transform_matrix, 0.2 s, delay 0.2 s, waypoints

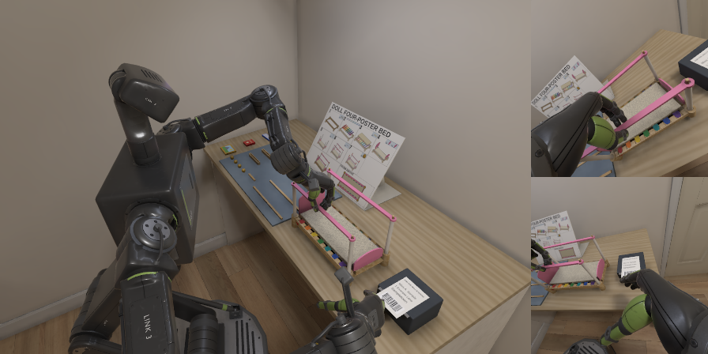R 448 -287 180, -25 71 -66, 97 18 -18, 96, tips 15 -12 123, 21 106 124, 4 106 125, -13 107 122, -28 104 102. L 463 19 198, -2 2 -100, -93 -36 1, 10, tips 15 -34 124, 23 -59 125, 7 -59 125, -10 -41 62, -21 -40 56. Base. Camera 271 -718 839, 4 82 -57, 99 -10 -7
right matrix: 0.004 0.967 -0.255 0.448 0.681 0.184 0.709 -0.287 0.733 -0.176 -0.657 0.180; gripper: 0.096; thumb: 0.015 -0.012 0.123; index: 0.021 0.106 0.124; middle: 0.004 0.106 0.125; ring: -0.013 0.107 0.122; little: -0.028 0.104 0.102
left matrix: 0.358 -0.934 -0.015 0.463 -0.933 -0.358 0.016 0.019 -0.021 0.008 -1.000 0.198; gripper: 0.010; thumb: 0.015 -0.034 0.124; index: 0.023 -0.059 0.125; middle: 0.007 -0.059 0.125; ring: -0.010 -0.041 0.062; little: -0.021 -0.040 0.056
base: 0.000 0.000 0.000

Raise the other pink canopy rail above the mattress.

right matrix: 0.004 0.967 -0.255 0.448 0.681 0.184 0.709 -0.287 0.732 -0.176 -0.658 0.180
left matrix: 0.359 -0.933 -0.016 0.463 -0.933 -0.359 0.016 0.019 -0.021 0.009 -1.000 0.198; gripper: 0.018; thumb: 0.015 -0.029 0.125; index: 0.024 -0.064 0.125; middle: 0.007 -0.064 0.126
